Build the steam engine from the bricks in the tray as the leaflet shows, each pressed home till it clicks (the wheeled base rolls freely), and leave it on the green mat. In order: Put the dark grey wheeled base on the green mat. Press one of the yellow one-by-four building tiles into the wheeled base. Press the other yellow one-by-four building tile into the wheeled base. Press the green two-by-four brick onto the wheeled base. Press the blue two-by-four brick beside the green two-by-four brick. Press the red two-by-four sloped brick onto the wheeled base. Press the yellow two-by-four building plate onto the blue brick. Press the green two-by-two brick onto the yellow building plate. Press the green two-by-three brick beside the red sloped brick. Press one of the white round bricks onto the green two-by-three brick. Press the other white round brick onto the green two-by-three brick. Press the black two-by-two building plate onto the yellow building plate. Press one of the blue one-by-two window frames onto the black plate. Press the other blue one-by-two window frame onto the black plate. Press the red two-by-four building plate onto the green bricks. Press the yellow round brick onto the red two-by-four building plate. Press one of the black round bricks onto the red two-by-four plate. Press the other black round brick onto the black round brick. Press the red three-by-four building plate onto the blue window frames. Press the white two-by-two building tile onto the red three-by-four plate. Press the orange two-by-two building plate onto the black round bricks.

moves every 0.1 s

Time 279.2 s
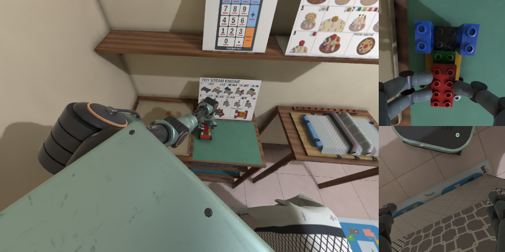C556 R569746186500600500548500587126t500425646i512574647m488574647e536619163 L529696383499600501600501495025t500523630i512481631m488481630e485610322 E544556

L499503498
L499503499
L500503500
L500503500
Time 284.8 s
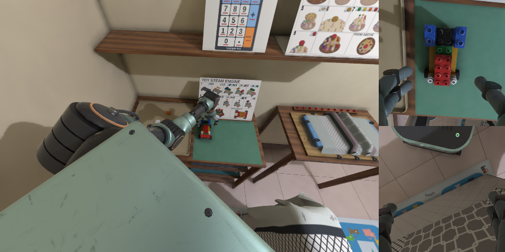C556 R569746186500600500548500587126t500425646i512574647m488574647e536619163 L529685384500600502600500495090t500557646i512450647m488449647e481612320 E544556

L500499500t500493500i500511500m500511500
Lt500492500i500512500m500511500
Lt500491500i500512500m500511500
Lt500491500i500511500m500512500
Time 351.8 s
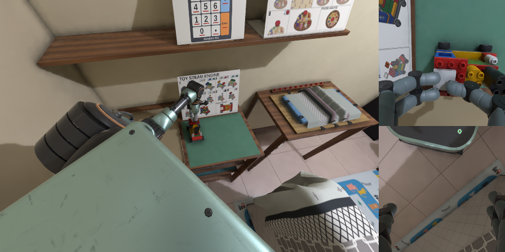C556 R570746186500600500548500587126t500425646i512574647m488574647e536619163 L508673387499600500522500403006t500513630i512490631m488490630e461614322 E544556

Lt500496497i500504498m500504498
Lt500499499i500501499m500501500
L499500499t500496498i500503499m500503499
L500503497500501499500t500499501i500498501m500498501
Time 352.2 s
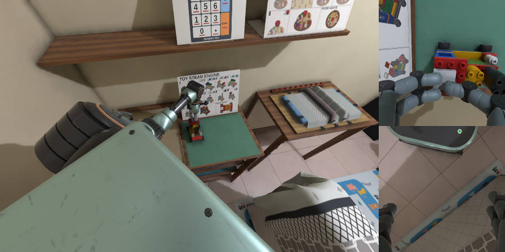C556 R570746186500600500548500587126t500425646i512574647m488574647e536619163 L508673387499600500522500403002t500511628i512493629m488492630e461614322 E544556

L501506495t500500502
L501506495
L500505497
L499506499
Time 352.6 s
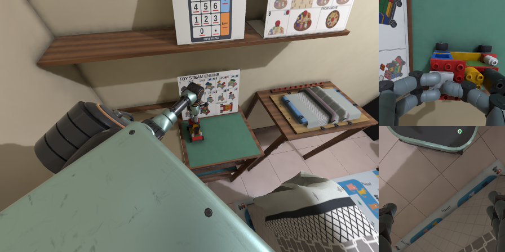C556 R570746186500600500548500587126t500425646i512574647m488574647e536619163 L508675386500600500521500402003t500510629i512491630m488491630e461614321 E544556

L499508499
L499510499m500499501
L499511498499500500500
L499511498i500499502m500499502
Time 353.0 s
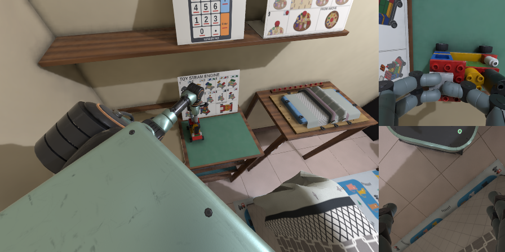C556 R570746187500600500548500587126t500425646i512574647m488574647e536619164 L508675387501600501521501402001t500510628i512491629m488491629e462614322 E544556

Lt500502502i500498502m500498502
L499506499t500500501i500500501m500500501
L499501499t500497499i500502500m500502500
L499495499t500496498i500503499
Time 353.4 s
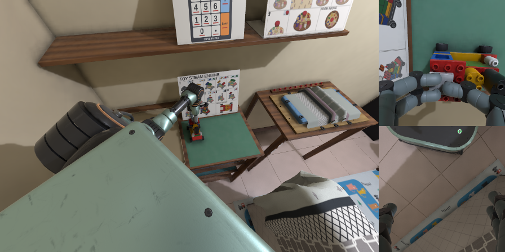C556 R570746186500600500548500587126t500425646i512574647m488574647e536619163 L508675386501600500521500402000t500509628i512492629m488492629e461614322 E544556

L499490499t500496499m500502500
L499490499t500503503i500497502m500498502
hold
Li500497502
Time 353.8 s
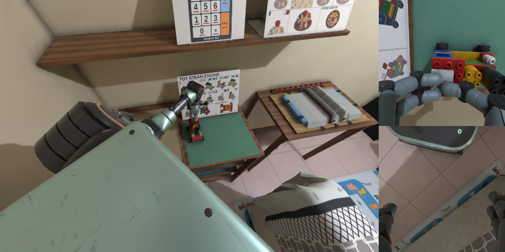C556 R570745186500600500548500587126t500425646i512574647m488574647e536619163 L508673386501600500521500402000t500509629i512492630m488492630e461614322 E544556

hold
Lt500501500
L498497500t500506500i500494500m500494500
L493489500t500514501i500486500m500486500
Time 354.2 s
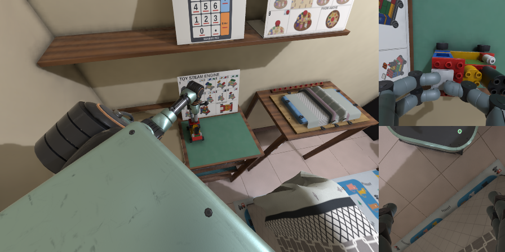C556 R569745186500600500548500587126t500425646i512574647m488574647e536619163 L508672386500600500521500402005t500512630i512489630m488490631e460614322 E544556

L482482501t500518500i500482500m500482500
L463483505m500486500
L447489508
L438495510m500496500
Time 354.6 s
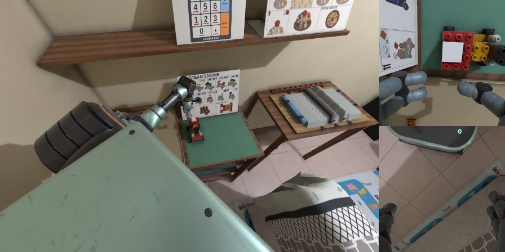C556 R569746186500600500548500587126t500425646i512574647m488574647e536619163 L495667388500600500521500402039t500529630i512473631m488473631e447611324 E544556

L435498510500501500500
L436499510
L438500509
R500500499 L437501510
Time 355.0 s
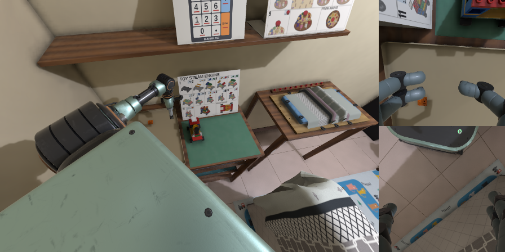C556 R570745186500600500548500587126t500425646i512574647m488574647e536619163 L469667392500600500520500402042t500530630i512472631m488471631e424599327 E544556

L438503509500501500500
L438507509
L440513509
L446521509
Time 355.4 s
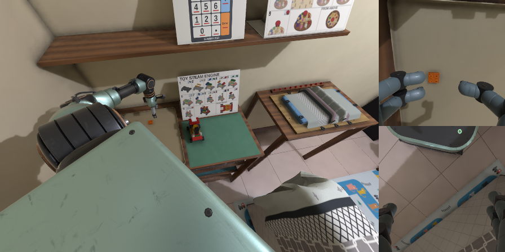C556 R570745186500600500548500587126t500425646i512574647m488574647e537619163 L444670396500600500519500402042t500530630i512472631m488471631e412586328 E544556

L459526506
L475528503
L488523501
L497513499
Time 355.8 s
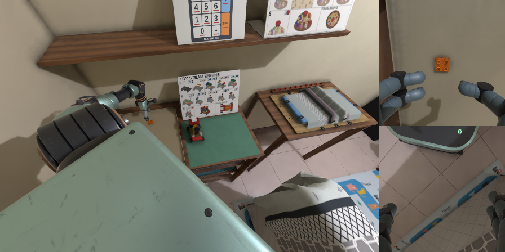C556 R570745186500600500548500587126t500425646i512574647m488574647e537619163 L432680398501600500520500402042t500530630i512472631m488471631e416591327 E544556

L500503499
hold
hold
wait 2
L501499499
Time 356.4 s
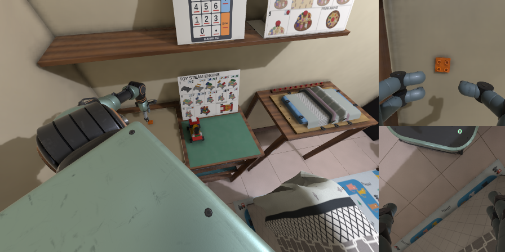C556 R570745186500600500548500587126t500425646i512574647m488574647e536619163 L431682398500600500519500402042t500530630i512472631m488471631e416592327 E544556

L502499499
hold
hold
hold
L500510499
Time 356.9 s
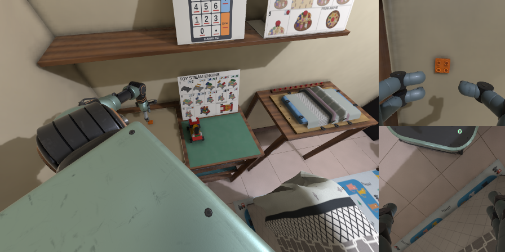C556 R570745186500600500548500587126t500425646i512574647m488574647e536619163 L432682398500600500519500402042t500530630i512472631m488471631e416592327 E544556

L500523499
L501534499
L501537500
L501534499
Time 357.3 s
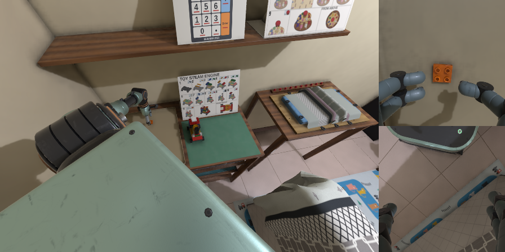C556 R570745186500600500548500587126t500425646i512574647m488574647e537619163 L431692398501600500520500402042t500530630i512472631m488471631e427599328 E544556

L501525499
L500512499
hold
hold
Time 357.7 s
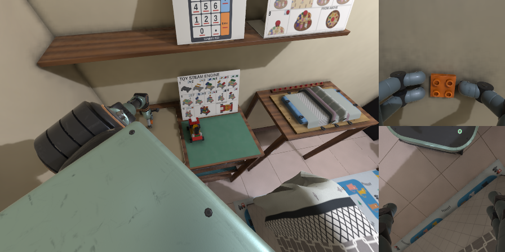C556 R569746186500600500548500587126t500425646i512574647m488574647e536619163 L432701398500600500519500402042t500530630i512472630m488471630e434601331 E544556

hold
L500500499
hold
hold
Lt500494500i500504500m500504500
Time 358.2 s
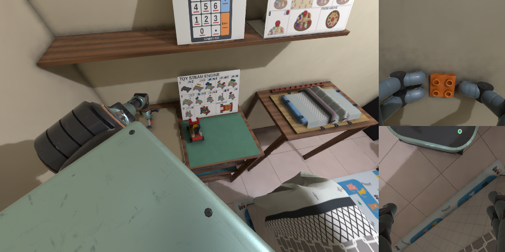C556 R570746186500600500548500587126t500425646i512574647m488574647e536619163 L431701399500600500519500402041t500530629i512472630m488471630e434601331 E544556

Lt500493500i500505500m500505500
hold
Li500505500m500505500
Li500504500m500504500
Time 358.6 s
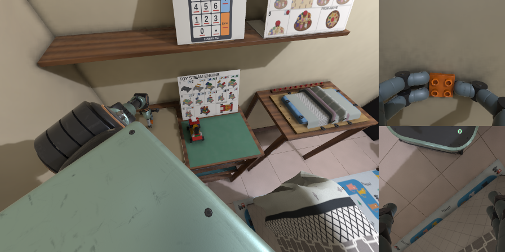C556 R570746186500600500548500587126t500425646i512574647m488574647e536619163 L432702398500600500520500402029t500523629i512477630m488477630e434601331 E544556

Lt500501500i500505500m500504500
Li500501500m500501500
Lt500498498i500502499m500502499
L500500499t500494497i500503498m500504498
Li500504498
Lt500493498i500506498m500506498
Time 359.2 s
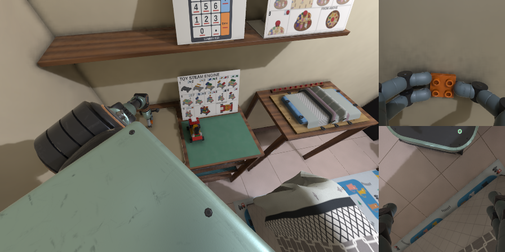C556 R570746186500600500548500587126t500425646i512574647m488574647e536619163 L431702398500600500520500402027t500523628i512479630m488479629e435601331 E544556

L500496500
L500492500
L500483500t500492497i500506499
L501472498m500506499
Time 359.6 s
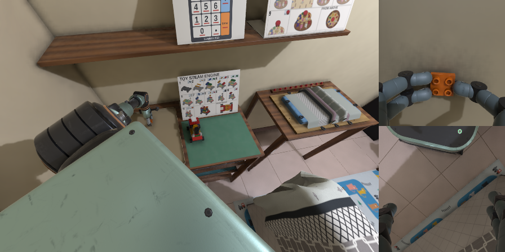C556 R570745186500600500548500587126t500425646i512574647m488574647e536619162 L432697398500600500520500402026t500522629i512480630m488480630e431601329 E544556

L507460496
L513452494
L524450490
L536450485i500507497m500506497
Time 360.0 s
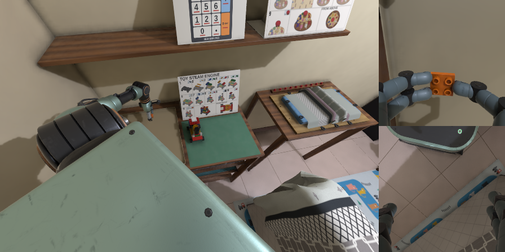C556 R570745186501600500548500587126t500425646i512574647m488574647e537619163 L439679396500600501519501402025t500522629i512480631m488480631e416592326 E544556

L547458480
L555466477499499500500
L560477476
L562484476
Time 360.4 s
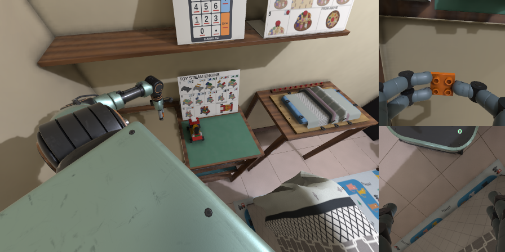C556 R570745186500600500548500587126t500425646i512574647m488574647e536619163 L458667388499600500520500402025t500522629i512480631m488480631e413589326 E544556

L563490475
L563494475500499499500
L564497475
L564499474
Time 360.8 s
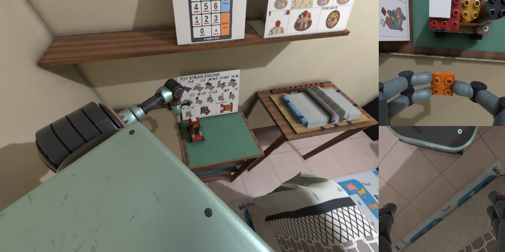C556 R570745186500600500548500587126t500425646i512574647m488574647e536619163 L483665378500600500521500402025t500522629i512480631m488480631e428606321 E544556

L562499475
L560499476
L549499480
L537499484500499501500
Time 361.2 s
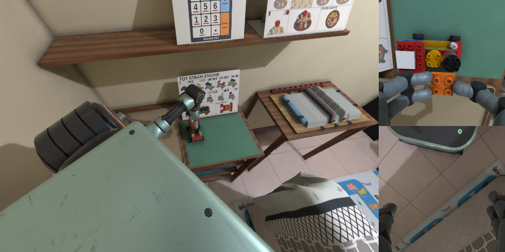C556 R569746186500600500548500587126t500425646i512574647m488574647e536619163 L508664368500600500521500402025t500522629i512480631m488480631e452619313 E544556

L521499490
L509499495
hold
L498499500500500499500
